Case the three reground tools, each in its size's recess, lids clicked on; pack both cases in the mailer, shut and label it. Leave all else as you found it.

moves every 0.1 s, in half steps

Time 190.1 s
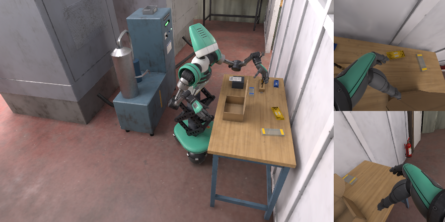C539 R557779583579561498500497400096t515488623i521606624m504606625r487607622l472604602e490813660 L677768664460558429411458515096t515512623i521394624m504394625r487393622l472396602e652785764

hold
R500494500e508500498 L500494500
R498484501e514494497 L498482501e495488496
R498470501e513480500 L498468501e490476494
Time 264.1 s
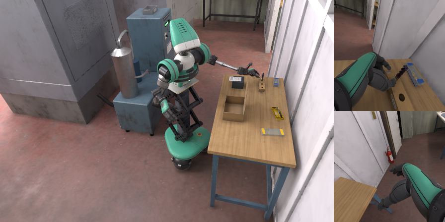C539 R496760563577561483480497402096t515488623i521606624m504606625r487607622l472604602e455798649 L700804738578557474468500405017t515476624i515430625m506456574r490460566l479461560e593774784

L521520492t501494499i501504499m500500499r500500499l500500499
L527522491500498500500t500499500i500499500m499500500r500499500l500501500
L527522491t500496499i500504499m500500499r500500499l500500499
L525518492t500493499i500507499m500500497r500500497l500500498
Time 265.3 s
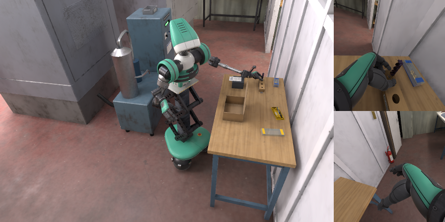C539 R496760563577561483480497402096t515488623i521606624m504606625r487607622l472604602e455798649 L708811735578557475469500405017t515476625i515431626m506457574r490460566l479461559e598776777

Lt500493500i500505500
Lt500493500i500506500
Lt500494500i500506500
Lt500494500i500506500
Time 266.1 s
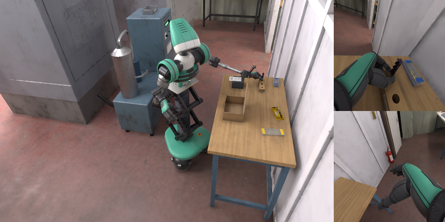C539 R496760563577561483480497402096t515488623i521606624m504606625r487607622l472604602e455798649 L708811735578557475469500405004t515468625i516440625m506457574r490460566l479461559e598776777

Lt502482494i502514495l501500497
Lt502484495m500500497r500500497
Lm500500497r500500497l501499497
Lm500500497r500500497
Lm500500497r500500497l500500498
Lm500500497r500500497l500500498
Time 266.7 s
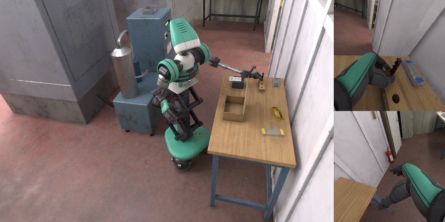C539 R496760563577561483480497402096t515488623i521606624m504606625r487607622l472604602e455798649 L708811735578557475469500405002t515466624i516440625m507456569r490460560l479460554e598777777

L500496500
L500482500m500500497r500499498l500499498e505490506
L500466500e507486510
L500456500m500500497e507486510
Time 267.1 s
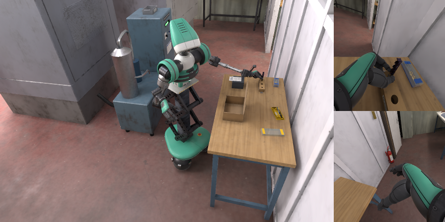C539 R496760563577561483480497402096t515488623i521606624m504606625r487607622l472604602e455798649 L708808735578557475469500405002t515466624i516440625m507456565r491459558l479459552e599775778

L498456501m500499498r499499499l500499499e505488509
L498452501e506486508
L498448501e505486506
L500434500t503485495m500500499r500499499e508484507
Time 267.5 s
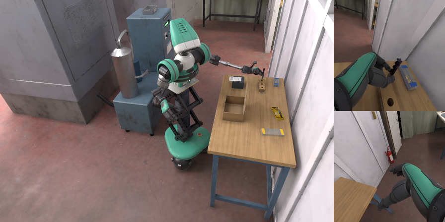C539 R496760563577561482480497402096t515488623i521606624m504606625r487607622l472604602e455798649 L708798735578557475469500405003t515466624i516440625m507455563r490459557l478458551e600772779

L500418500e513480507
L499404498e517476507
L499394498e521472505
L500392500e523470502
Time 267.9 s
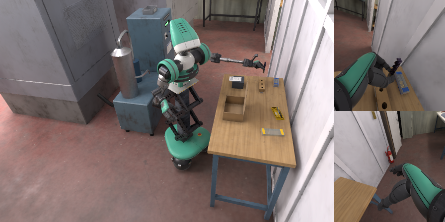C539 R496761563577561483480497402096t515488623i521606624m504606625r487607622l472604602e455798649 L708782735578557475469500405003t515465624i516440625m507455563r490458556l478458551e603767781

L498392501e524470499
L498394501e526468498
L498400501e528466497
L500418500e525468496
